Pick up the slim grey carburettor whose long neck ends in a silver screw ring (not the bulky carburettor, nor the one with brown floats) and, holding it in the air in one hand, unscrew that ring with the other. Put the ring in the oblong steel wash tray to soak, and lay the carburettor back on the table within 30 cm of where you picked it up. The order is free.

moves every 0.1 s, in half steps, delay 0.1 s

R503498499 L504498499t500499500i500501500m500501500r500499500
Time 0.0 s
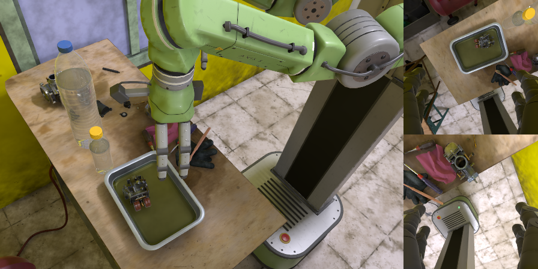C551 R504652453499600498478502597126t518426647i518574647m482574647r482426647e580608458 L493619344495600502479497598126t518574647i518426647m482426647r482574647e568577362

R499504497499496502500t500506500i500494500m500494500r500506500 L508502507498508506500t500494500i500506500m500506500r500494500
R494510494501492504500t500512500i500489500m500489500r500511500 L516510522496522513500t500488500i500512500m500512500r500488500
R483520486502484507500t500511500i500489500m500489500r500511500 L529524543490542524500t500489500i500512500m500512500r500488500
R472528476501478509500t500509499i500489499m500489499r500510499 L539534563485558533500t500491500i500511500m500511500r500489500
R463532470501472509500t500506500i500496500m500496500r500504500 L547542576478568537500t500494500i500511500m500511500r500489500
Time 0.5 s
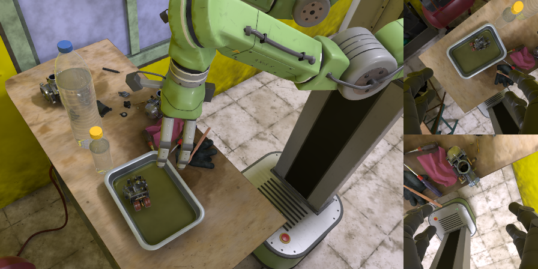C551 R500656451496600499467500595105t518439647i518561647m482561647r482439647e578611458 L497624351480598499506502600105t518561647i518440647m482440647r482560647e579592368

R460528468501470509500t500505500i500496500m500496500r500504500 L549544578473570538500t500495500i500511500m500511500r500489500
R456526467500468508500t500497501i500494501m500494501r500506501 L549544578468568536500t500495500i500511500m500511500r500489500
R454524467498466508500t500508502i500477501m500477501r500523501 L547546578463566537500t500493500i500511500m500511500r500489500
R454522467496466507500t500501500i500499500m500499500r500502500 L545546577459562535500t500492500i500511500m500511500r500489500
R456522467494466506500t500508500i500492500m500492500r500508500 L545546575458558535500t500491500i500510500m500510500r500490500
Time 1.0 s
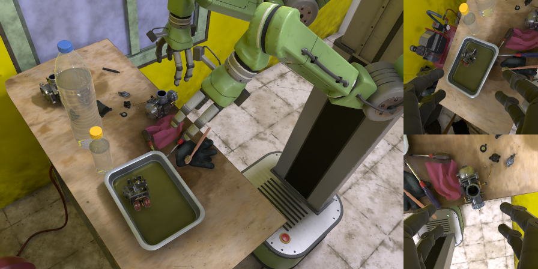C551 R488663442491599496442498582083t518446648i518545648m482545648r482455648e570613457 L508635371447585493554539575078t518551647i518456647m482456647r482544647e610616380

R461528471492464506500t500498499i500510499m500510499r500490499 L545544575454556534500t500491500i500505500m500505500r500495500
R468538475492462506500i500507499m500507499r500493499 L547546578447554534500t500491500i500504500m500504500r500497500
R476538482492464506500t500497499 L547546578444550533500t500492500i500502500m500502500r500498500
R488530490492472506500 L547548578439546533500t500496499i500513498m500513498r500487498
R497518495492482504500e499494502 L538540566444538531500t500499500i500501500m500501500r500499500
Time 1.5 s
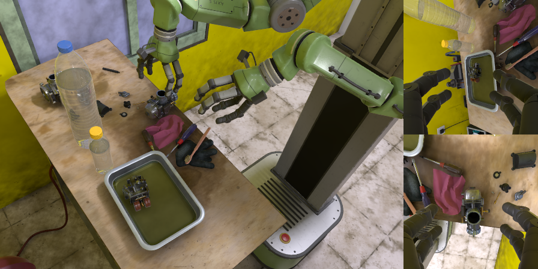C551 R480672436489598486420500561094t518444647i518555647m482555647r482445647e563614456 L518646391422561489559579517057t518538647i518465647m482465647r482535647e641623381

L529530549455530524500t500499500i500498500m500498500
L517516526470520516500
L507508511
R502498501
L500500500500500500500
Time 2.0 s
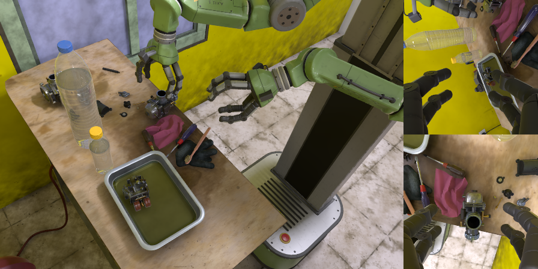C551 R480673436489598484418500558095t518445647i518555647m482555647r482445647e563613456 L522649397413548489549586490058t518537647i518463647m482463647r482537647e649623379

L503500499
hold
L504498499
R504496501 L507496498
hold
hold
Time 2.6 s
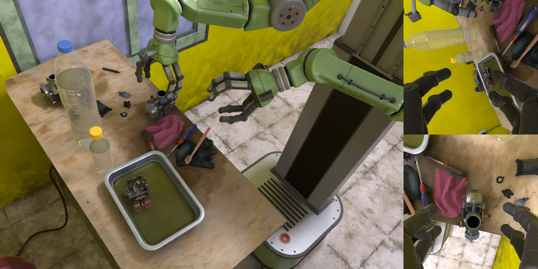C551 R480673436489598484419500558095t518445647i518555647m482555647r482445647e564613456 L522649397413548489549586490058t518537647i518463647m482463647r482537647e649623379

hold
R503512499t500505500i500498500m500498500r500502500
R501528498t500507500i500496500m500496500r500504500
R499548497502500501500i500496500m500496500r500505500
R497560495t500502500i500496500m500496500r500505500
R497568495i500496500m500496500r500505500
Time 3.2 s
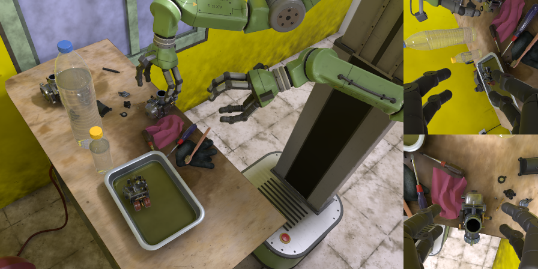C551 R480680436489598485418500558085t518451647i518552647m482552647r482449647e563615456 L522649397413548489549586490058t518537647i518463647m482463647r482537647e649623379

R497566495t500501500i500495500m500495500r500504500
R499556496t500502500r500503500
R501544496t500503500i500497500m500497500
R503528499t500502500i500495500m500495500r500505500
R503516499t500509500i500485499m500485499r500516499
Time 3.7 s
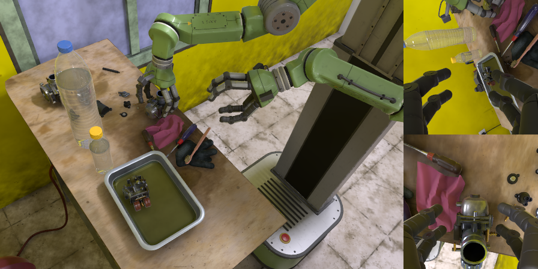C551 R479694435489598485419500558078t518452647i518547647m482547647r482453647e560616455 L522649397413548489549586490058t518537647i518463647m482463647r482537647e649623379

R502506501t500499500i500498500m500498500r500502500
R502502501t500499500i500504500m500504500r500495500
Rr500491500
Rt500503500i500496500m500496500r500505500
Rt500505500i500495500m500495500r500505500
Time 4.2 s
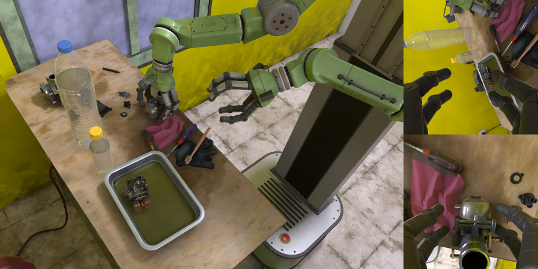C551 R479697435489598485419500558074t518454647i518545647m482545647r482455647e560617455 L522649397413548489549586490058t518537647i518463647m482463647r482537647e649623379

Rt500505500r500505500
Rt500505500i500495500m500495500r500505500
Rt500505500i500495500m500495500r500505500
Rt500505500i500495500m500495500r500505500
Rt500505500i500495500m500495500r500505500
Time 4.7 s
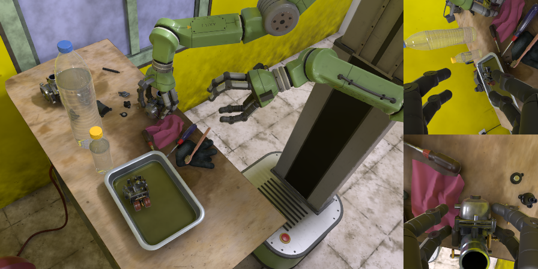C551 R479697435489598485419500558058t518462647i518536647m482536647r482464647e560617455 L522649397413548489549586490058t518537647i518463647m482463647r482537647e649623379

Rt500505500i500495500m500495500r500501500
Rt500505500i500499500m500495500
Rt500505500m500495500
Rt500505500m500499500
Rt500505500
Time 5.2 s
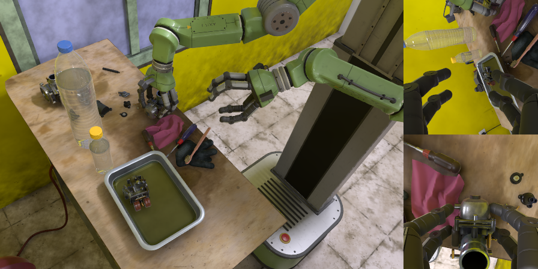C551 R479697435489598485419500558048t518470647i518534647m482531647r482464647e560617455 L522649397413548489549586490058t518537647i518463647m482463647r482537647e649623379

Rt500505500r500501500
Rt500505500
Rt500505500
Rt500505500
Rt500505500
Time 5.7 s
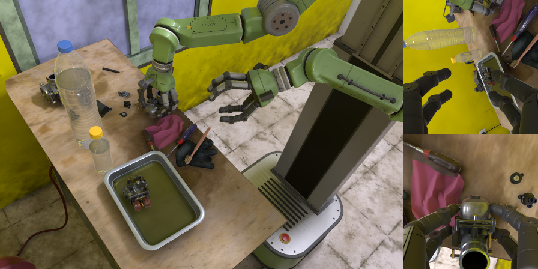C551 R479697435489598485419500558040t518478647i518534647m482532647r482464647e560617455 L522649397413548489549586490058t518537647i518463647m482463647r482537647e649623379

Rt500505500
Rt500510496i500483496m500483496r500517497
Rt500520490i500467489m500467488r500532490
Rt500528484i500455480m500456479r500543482
Rt500527486i500457482m500458480
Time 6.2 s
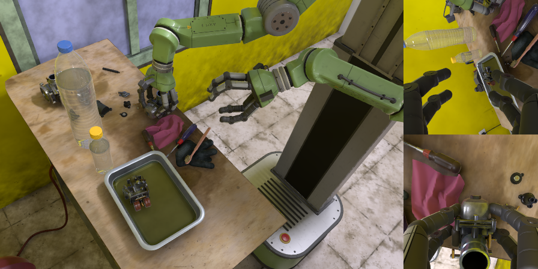C551 R479697435489598485419500558033t519482646i518532646m482529646r482467646e560617455 L522649397413548489549586490058t518537647i518463647m482463647r482537647e649623379

Ri500458482r500542483
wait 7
R502488501
R503478499
R501460496503506497500
R503444490509510492500
R505426478514518490500
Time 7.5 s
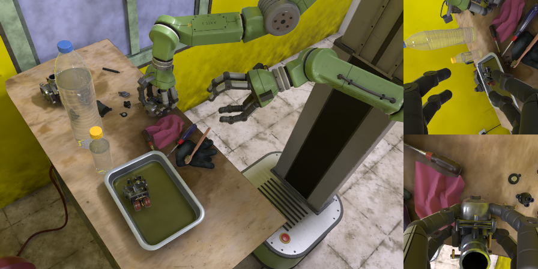C551 R479692434490599486420500560033t519482646i518532646m482529646r482467646e560616455 L522649397413548489549586490058t518537647i518463647m482463647r482537647e649623379

R506424466519522487500
R510428455522526484500
R511436445522526484500
R512446435523526486500
R515456427523526488500
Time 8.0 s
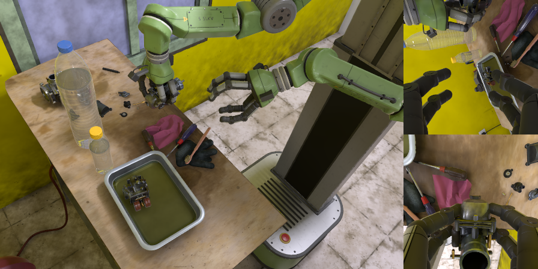C551 R481676425501600504434498575033t519482646i518532646m482529646r482467646e552610448 L522649397413548488549586490058t518537647i518463647m482463647r482537647e649623379

R516466423524526489500
R516472421524526489500
R519478420524526491500
R519482420524526491500
R519484420525524493500
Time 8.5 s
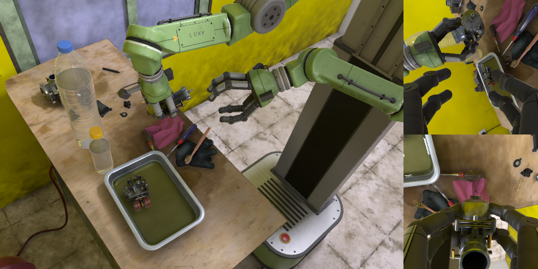C551 R485669406513596524452485586033t519482646i518532646m482529646r482467646e540601431 L522649397413548488549586490058t518537647i518463647m482463647r482537647e649623378

R516486423525524493500
R515490440520520496500
R510490463515514498500
R505492483
R503492497503502499500
